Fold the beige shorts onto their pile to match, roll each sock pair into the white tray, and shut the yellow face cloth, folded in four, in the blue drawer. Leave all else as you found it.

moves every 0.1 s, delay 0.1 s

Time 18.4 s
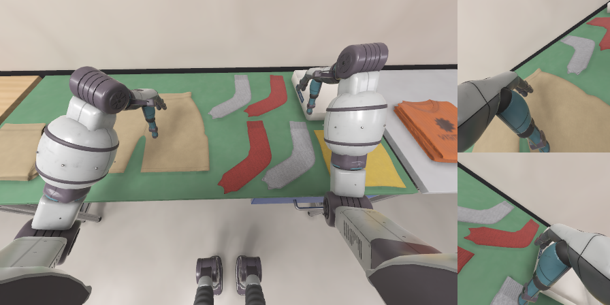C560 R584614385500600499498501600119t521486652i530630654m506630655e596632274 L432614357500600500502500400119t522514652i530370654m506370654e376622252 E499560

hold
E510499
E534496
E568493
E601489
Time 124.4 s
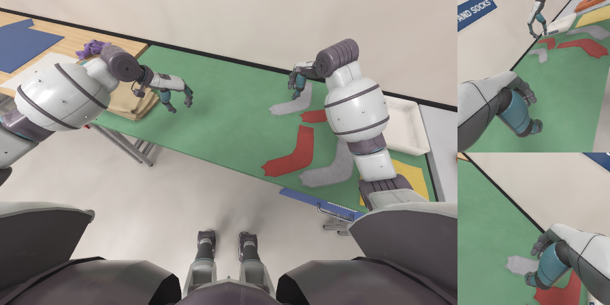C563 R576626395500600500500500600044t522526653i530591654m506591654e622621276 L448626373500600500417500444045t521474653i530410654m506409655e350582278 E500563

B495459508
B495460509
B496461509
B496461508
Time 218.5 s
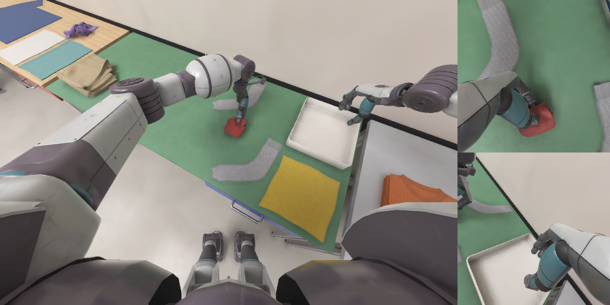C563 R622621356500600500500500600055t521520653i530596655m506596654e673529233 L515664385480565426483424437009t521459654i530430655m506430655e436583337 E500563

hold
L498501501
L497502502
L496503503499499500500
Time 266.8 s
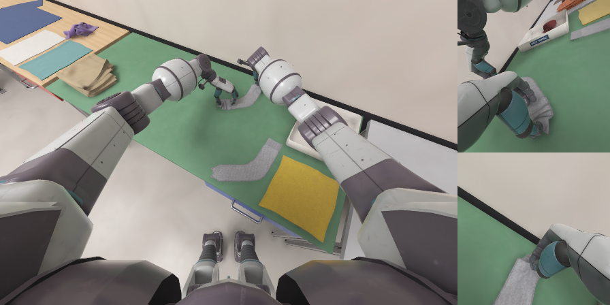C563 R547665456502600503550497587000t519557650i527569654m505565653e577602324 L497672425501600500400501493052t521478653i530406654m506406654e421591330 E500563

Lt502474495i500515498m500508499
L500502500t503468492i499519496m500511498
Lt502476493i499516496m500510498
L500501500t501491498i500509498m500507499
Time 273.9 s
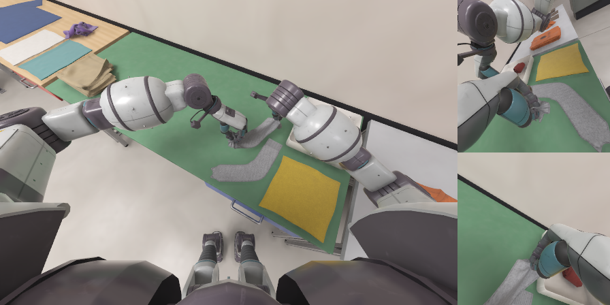C563 R556639367502600503558497582000t519557650i526569654m505565653e627617275 L506638341502600500400502502000t523449651i532430654m506432653e373583308 E500563

Li499522491
hold
hold
Lt503472487m500509496
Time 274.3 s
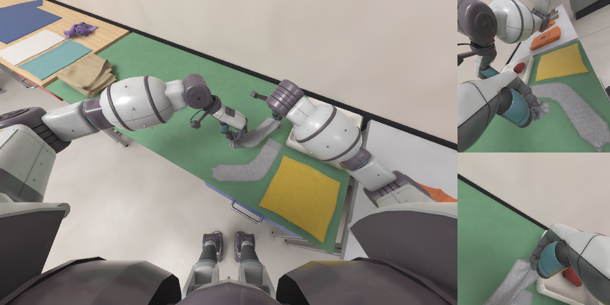C563 R556639367502600503558497582000t519557650i526569654m505565653e627618275 L506638341502600500400502502000t523449652i532430654m506432653e373583308 E500563

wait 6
R500500499 L500500499
R500500494 L500500493
R500500487 L500500487
R500500482e507498491 L499500482
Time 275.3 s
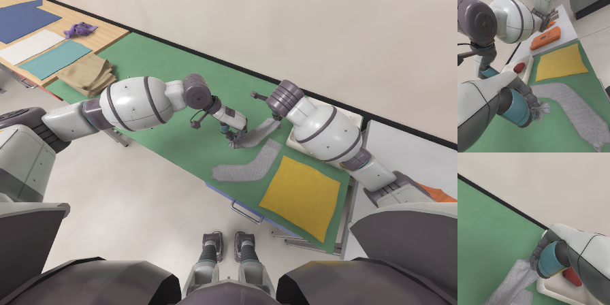C563 R556639366502600503558497582000t519557650i526569654m505565653e627618275 L506638340502600500400502502000t523449652i532430655m506433653e373584307 E500563

R500500479 L499500479
R500500477 L500500477
R500502476 L500502476
R501502476 L500501476
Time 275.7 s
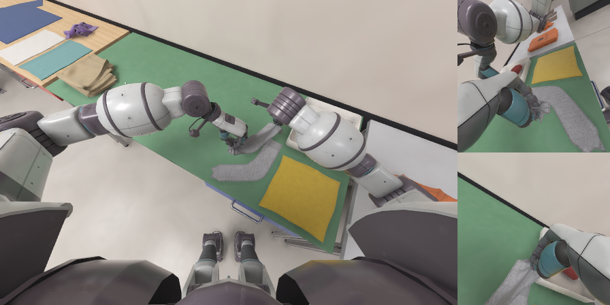C563 R556639358502600503558496582000t519557650i526569654m505565653e630618271 L506639332502600500400502502000t523449652i532430655m506433653e371584305 E500563

R502501475 L501501474
R502502474e509498486 L502501474
R502502475e510497487 L502502474
R502502476 L502502476
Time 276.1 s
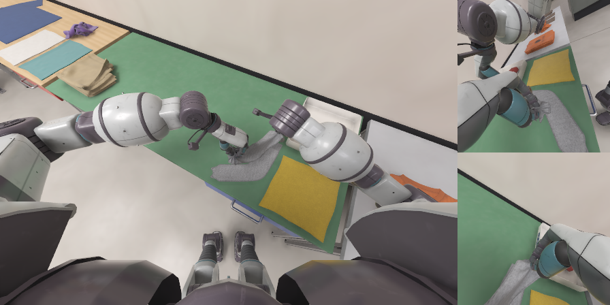C563 R556639348502600503558496582000t519557650i526569654m505565653e633617264 L506639322502600500400502502000t523449652i532430655m506433653e369586302 E500563

R502502478 L503503477
R503506479 L503505478
R504510481 L503509480
R503512482 L503511482
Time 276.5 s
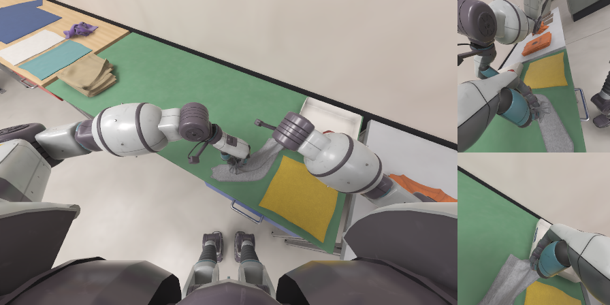C563 R558641338502600503558496582000t519557650i526569654m505565653e637616257 L507640312502600500400502502000t523449652i532430655m506433653e369589299 E500563

R503513485 L503513484
R503513487 L503513487e501507496
R503511489 L503511489
R501506494 L502506494
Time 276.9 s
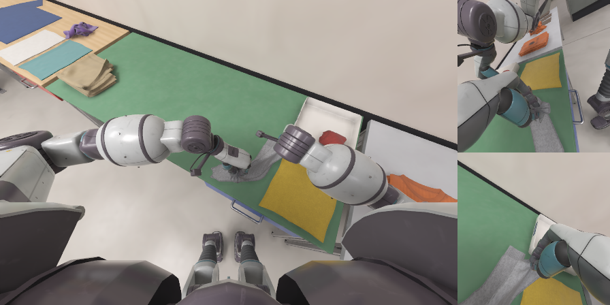C563 R559646331502600503558497582000t519557650i526569654m505565653e640616251 L509645305501600500400501502000t523449652i532430655m506433653e369593297 E500563

hold
R500500500 L500500500
hold
hold
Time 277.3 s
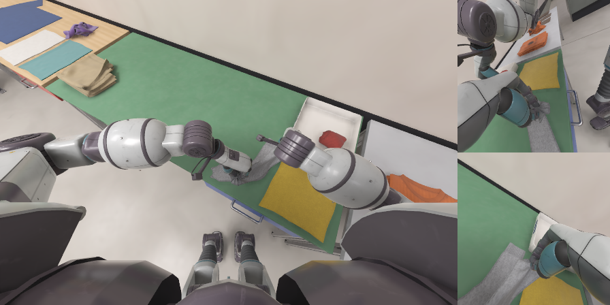C563 R559647330502600503558497582000t519557650i526569654m505565653e640616249 L509647303501600500400501502000t523449652i532430655m506433653e369594297 E500563

L500500500
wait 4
R502503500e503496500 L502503499
R504506499 L505506498
R506508499 L506508497
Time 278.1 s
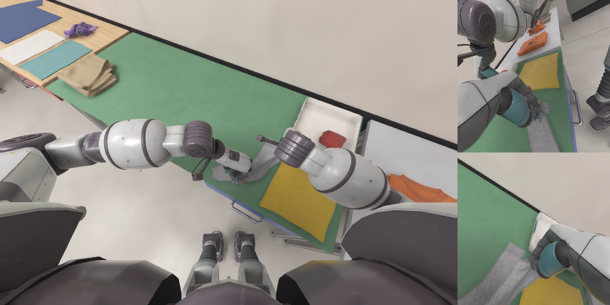C563 R560648330502600503558497582000t519557650i526569654m505565653e641615249 L510648303502600500400502502000t523449652i532430655m506433653e370595296 E500563

R506509500 L506508498
R506510501 L506509499
R505511501 L505510500
R503510503 L504511501
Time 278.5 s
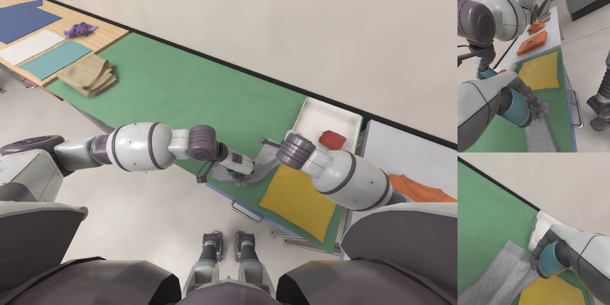C563 R562652330502600503558497582000t519557650i526569654m505565653e643613247 L512652303501600500400501502000t523449652i532430655m506433653e372597297 E500563

R502509505 L502510503
R500509508 L500510506
R499510510 L499510509
R497509512 L498510512
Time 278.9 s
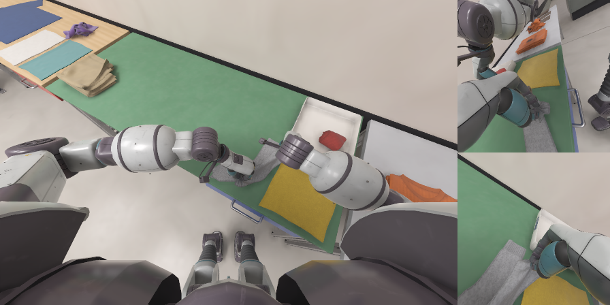C563 R563656332502600502558497582000t519557650i526569654m505565653e643614246 L513656304501600500400501502000t523449652i532430655m506433653e373599296 E500563

R496509514 L496510513
R494509513 L494510513
R494510512e492506508 L494511511
R493510509e493506507 L493510508
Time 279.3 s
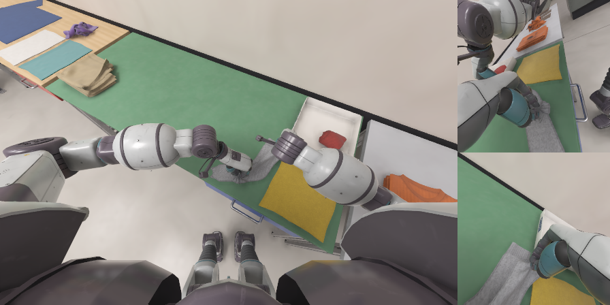C563 R561660338502600502558497582000t519557650i526569654m505565653e639617248 L511660309501600500400501502000t523449652i532430655m506433653e373599296 E500563

R493509507e493506505 L492510506
R493510504 L492510505
R493510503 L492510505
R493511502 L492510504
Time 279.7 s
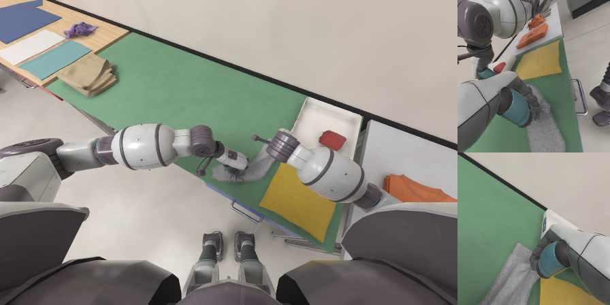C563 R558664340502600502558497582000t519557650i526569654m505565653e636619251 L508664312502600500400502502000t523449652i532430655m506433653e371598295 E500563

R493510502 L492509504
R494509501 L493508504
R494509500 L494508503
R494508500 L495507502
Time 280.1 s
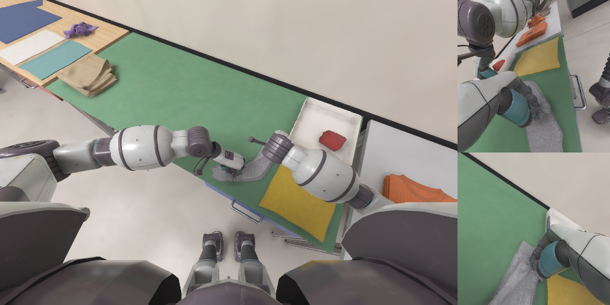C563 R555668341502600502558497582000t519557650i526569654m505565653e633622251 L505668314502600500400502502000t523449652i532430655m506433653e369598293 E500563

R495507500 L495506502
hold
hold
R500500500
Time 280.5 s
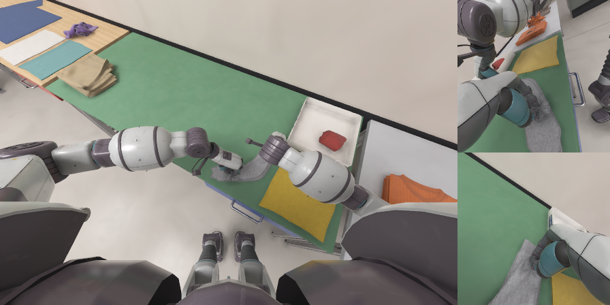C563 R554671341502600503558497582000t519557650i526569654m505565653e631624251 L503670314502600500400502502000t523449652i532430655m506433653e368597292 E500563

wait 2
R501500501t505515493i502484493m501496498 L498500501t502479491i497516493m501505497
R501500502t503499500i502495498m501503500 L497500501t500495498i498505498m500498500
R502500503t502486503i502504500m500509501 L496500500t499508501i499497500m500493501
R502500503t502489503i501502501m500506502 L497500500t500506502i500499500m500497501
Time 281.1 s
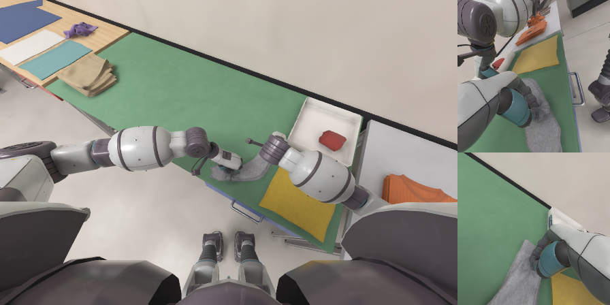C563 R554671341502600503558497582000t520556650i528568654m506565652e631624251 L503670315501600500400501502000t522449652i530430655m506431653e368597292 E500563

R502500503t501489503i501505501m500506502 L497500500t500510502i500496500m500495501
R502500503m500502501 L497500500t500505501i500497500m500498500
R502500503t500493500i501506500m500505500 L497500500t500505500i500495500m500496500
R502500503t500498500i501501500m500501500 L497500500t500500499i500499500m500499500
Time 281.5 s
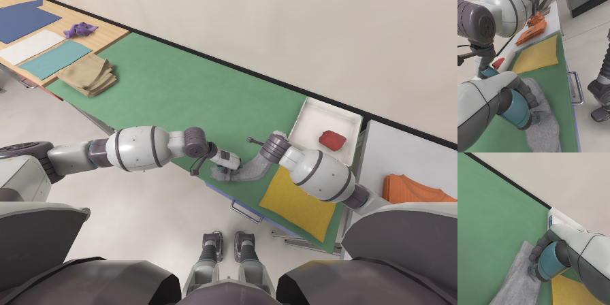C563 R555671343502600503558497582009t521544653i529573654m506574655e632624251 L501670315501600500400501502013t521459654i530426654m506425655e367596291 E500563

Rt500495500i500503500m500503500 L496500500t500503500i500497500m500497500
R502500502m500501500 L496500500t500501500i500499500m500499500
R502500503t500492500i500505500m500505500 L496500500t500505500i500495500m500496500
R502500503t501496500i500502500m500501500 L496500500t500501500i500499500m500499500
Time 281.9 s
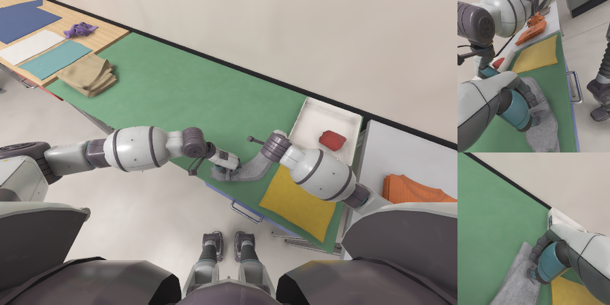C563 R555671344502600503558497582017t521539653i530576654m506577654e632623251 L500670315502600500400502502018t521461653i530423654m506423655e365596290 E500563

R502500503t501494500i500504500m500504500 L496500500t500504500i500496500m500496500
R502500503m500502500e502497503 L497500500t500502500i500499500m500499500
R502500503t500493500i500505500m500506500 L497500500t500505500i500495500m500496500
R502500503t500496500i500502500m500503500 L497500500t500501500i500499500m500499500
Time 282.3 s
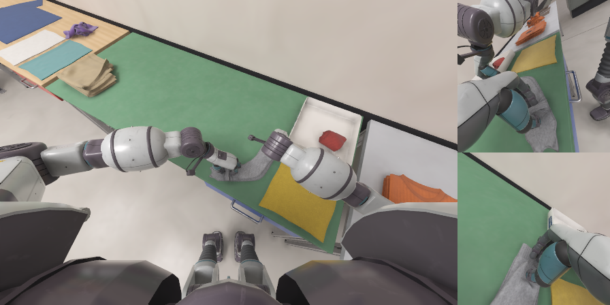C563 R556671345502600503558497582028t522532653i530581654m506581654e632623252 L498670315502600500400502502025t521465653i530419654m506419655e364595290 E500563

R502501503t500494499i500505500m500505500 L496500500t500504500i500496500m500496500
R502500503t500492499i500507500m500506500 L496500500t500501500i500499500m500499500
Rt500490499i500509500m500509500 L496500501t500505500i500496500m500496500
R501499500t500495500i500503500m500503500 L497500500t500501500i500499500m500499500
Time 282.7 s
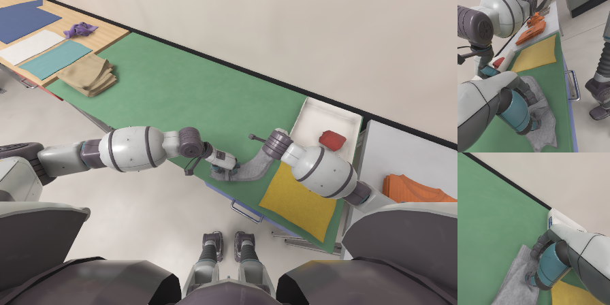C563 R557671346502600503558497582041t521525652i530587654m506587654e633622253 L497670315502600500400502502032t521468653i530416654m506416655e363594289 E500563

R500488500t500499501i500503500m500503500 L497500500t500504500i500496500m500496500
R501475501i500503500m500503500 L497500500t501501500i500499500m500499500
R502467502500499500500t500498501i500507500m500507500 L496500501t501504500i500496500m500496500
R503466502500497500500t500494500i500509500m500509500e509488510 L496500500t500501500i500499500m500499500
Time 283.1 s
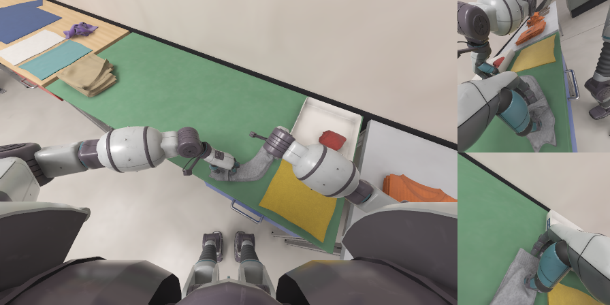C563 R557666346502600503558497582052t521520653i530592654m506592654e633621254 L495670315501600500400501502038t521471653i530413654m506412655e362593288 E500563

R506466502499494500500t500491500i500510500m500510500e515483509 L497500500t500504500i500496500m500496499
R512465502499493500500t500490500i500511500m500511500e520478506 L497500500t500501500i500499500m500499499e497495500
R518466501499492500500t500489500i500511500m500511500 L497500500t500505500i500496500m500496500
R522466501499491501500t500491500i500509500m500509500 L497500500t500507500i500494500m500494500
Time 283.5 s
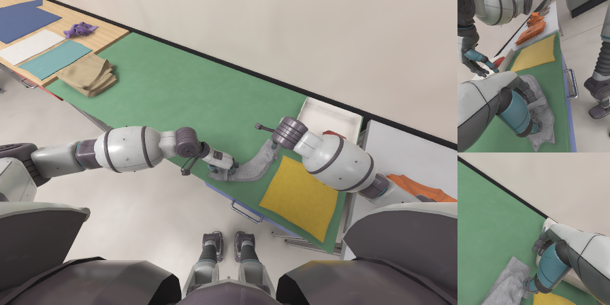C563 R560651347502600502552497585073t521511653i530604654m506605655e639615257 L494670315502600500400502502045t521474653i530409655m506409654e361592288 E500563

R527469500498491501500i500505500 L498500499t500510500i500491500m500491500
R530471500498491501500t501500500i500499500m500499500 Lt500511500i500490500m500490500
R532475502499490501500t500498500i500502500m500502500 L499496500t500511500i500489500m500489500
R532478503499490501500t500495500i500505500m500505500e533450483 L498492500t500508500i500492500
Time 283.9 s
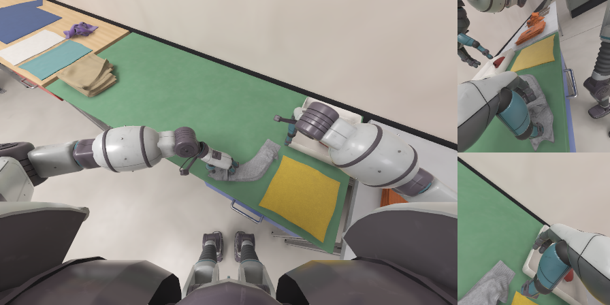C563 R571638347501600501540499591089t521503653i530612654m506613655e651600253 L493670315502600500400502502064t521484653i530400655m505400654e361591288 E500563

R533481504499491501500t500491500i500509500m500509500e531447482 L498487500t500505500
R535482505500491500500t500490500i500508501m500510500 L498485500t500497500i500502500m500502500
R537485505500491500500t500490499i500510500m500511500 L498483501500500499500t500495500i500502500m500501500
R538486506500491501500t500492499i500508499m500509500 L498483500t501486500i500507500m500504500
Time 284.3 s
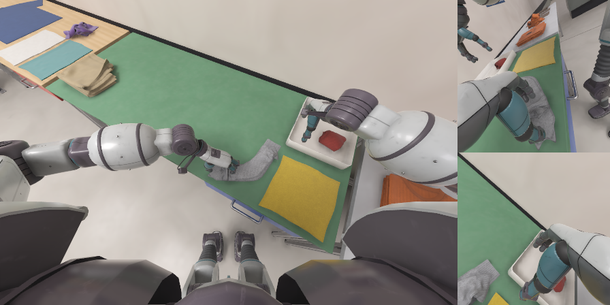C563 R584630349501600500527500596107t521494653i530622655m506621655e664579246 L492665315502600500400502502078t521491653i530393655m505393654e359589288 E500563

R538486507500491501500 L499482500t500499500i500502500m500502500
R539488508500492501500 L499482501500500499500m500502500
R539491508500493501500 L499483502
R538492509501493501500 L499484502500500499500
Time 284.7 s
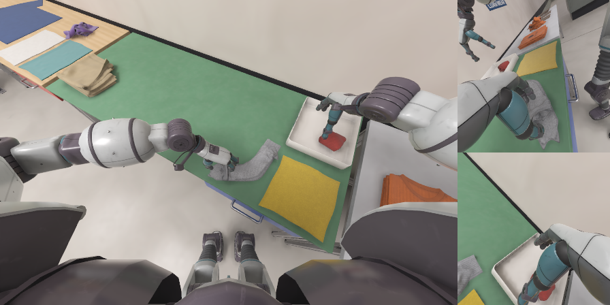C563 R600625351501600499514501599119t521487652i530629654m506630655e672555239 L492658315503600500400503502068t521485653i530397655m505396654e357586288 E500563

R536494508501493500500 L500485502500500499500
R534496508500494500500 L500486501
R531498507500495500500 L500488501499500499500
R527499506500496501500 L500491501
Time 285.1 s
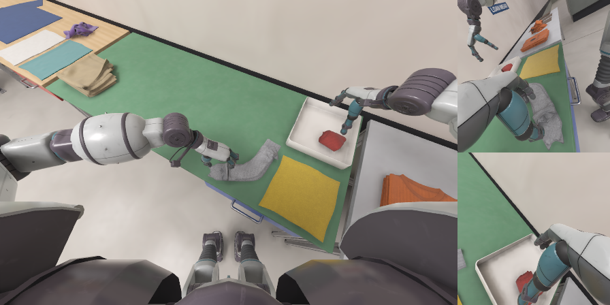C563 R615622355501600500504500600119t521486652i530628654m506630655e674535235 L492651316504600500400504502070t521487653i530397655m505396654e356583288 E500563

R517499504501497500500 L500494501
hold
R501500500500500500500 L500500500
hold
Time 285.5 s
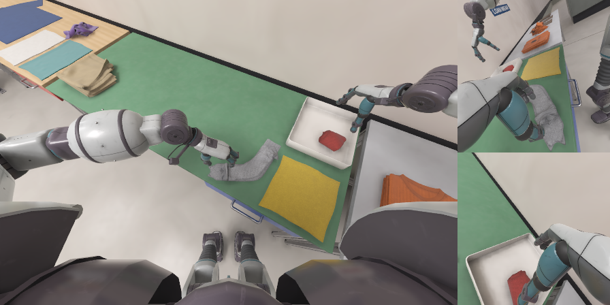C563 R622621357500600500499500600119t521486652i530628654m506630655e673529234 L492649316505600499400505502070t521487653i530397655m505396654e356582288 E500563

hold
L496503501t500499500i500501500m500501500
L492507501500500499500t500495500i500505500m500505500
L490510501t500492500i500508500m500508500
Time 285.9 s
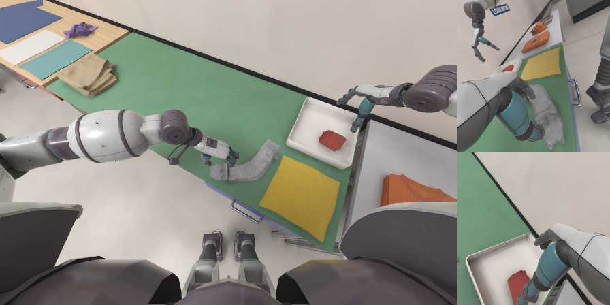C563 R622621356500600500500500600119t521486652i530628654m506630655e673529234 L491649316505600499400505502070t521487653i530397655m505396654e355582288 E500563

L489511500t500489500i500510500m500510500
L490512500t500496500i500505500m500505500
L490514500500501499500t500497500i500504500m500505500
L491516501t500502500i500501500m501500500
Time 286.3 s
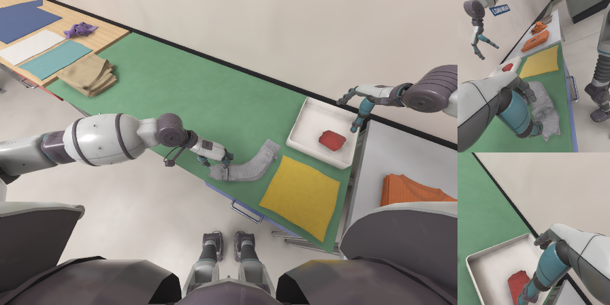C563 R622621357500600500500500600119t521486652i530628654m506630655e673529234 L487654316506600499400506502051t521477653i530407655m506406654e353582284 E500563

L492517501t501493499i500506499m500503499
L495517500500500499500t500499500i500501500m500501500e498501498
L496517500t500498500i500501500
L498517500i500498501
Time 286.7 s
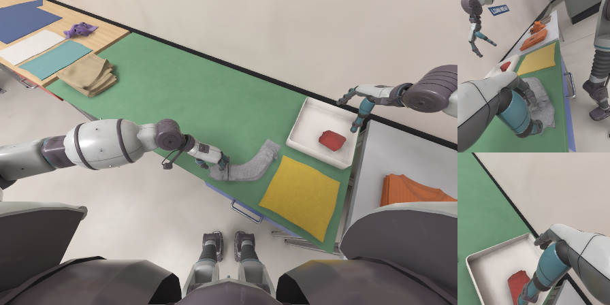C563 R622621356500600500500500600119t521486652i530628654m506630655e673528234 L484660317507600499400507503044t522474653i530411654m506409654e352582282 E500563

L500516501i500499500
R500500500 L502516500
L503515500
L503513500
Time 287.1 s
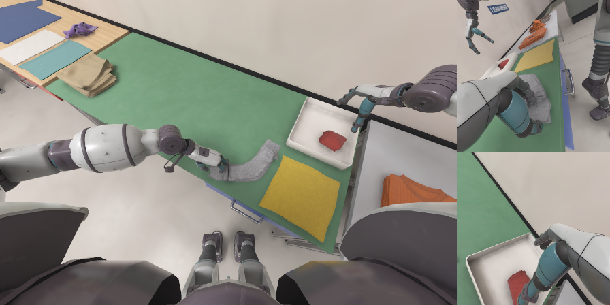C563 R622621356500600500500500600119t521486652i530628654m506630655e673528234 L484667316508600499400508503046t522475653i530409655m506409654e353585281 E500563

L502512500
L502507499
hold
hold
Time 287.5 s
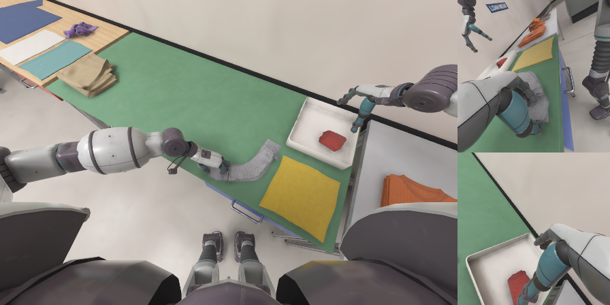C563 R622621356500600500500500600119t521486652i530628654m506630655e673528234 L485671317507600499400507503046t521475653i530409654m506409654e354587282 E500563

hold
L500503499500500496500
L499504500500500493500t500499500i500501500m500501500
L500505500500500494500t500497500
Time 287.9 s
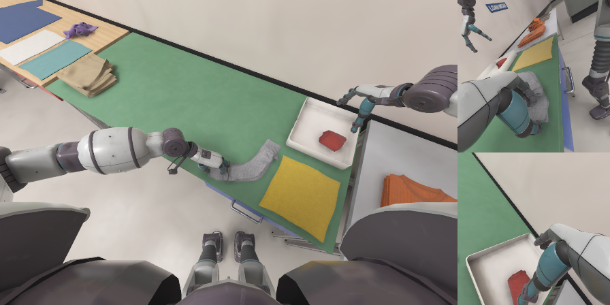C563 R622621356500600500500500600119t521486652i530628654m506630655e673528234 L485671316509600500400509503047t521476653i530409654m506409654e354587281 E500563

L502505500t501489499i500506499m500503499
L504506500t502478496i499513497m500506498
L505506500t502474495i499514497m500507498
L504504500t502475493i500515496m500509498
